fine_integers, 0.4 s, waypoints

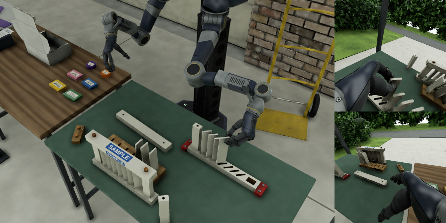R 482 -21 184, -22 60 -77, 94 34 0, 96, tips 15 -12 123, 21 106 124, 4 106 125, -13 107 122, -28 104 102. L 393 670 173, 70 -33 -64, -43 -90 -1, 2, tips 15 -37 124, 23 -54 125, 7 -54 125, -11 -43 56, -22 -42 51. Base. Camera 1039 1205 1109, -41 -60 -69, -82 58 -2
48193,-2117,18352,-14446,-20617,-5236,9600,1495,-1202,12307,2111,10564,12424,395,10633,12532,-1255,10668,12163,-2814,10436,10223,39320,67010,17285,26235,-6050,12385,221,1501,-3717,12412,2323,-5430,12530,658,-5447,12516,-1052,-4258,5577,-2213,-4210,5050,0,0,0

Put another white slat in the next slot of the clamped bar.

48227,-2166,18320,-14441,-20611,-5247,9600,1492,-1200,12307,2112,10562,12425,393,10631,12533,-1256,10666,12164,-2815,10434,10224,37926,66772,16485,26149,-6663,12663,0,1689,-5132,11930,2219,-4806,12314,570,-4836,12215,-980,-4212,5638,-2159,-4161,5131,34,-49,-3
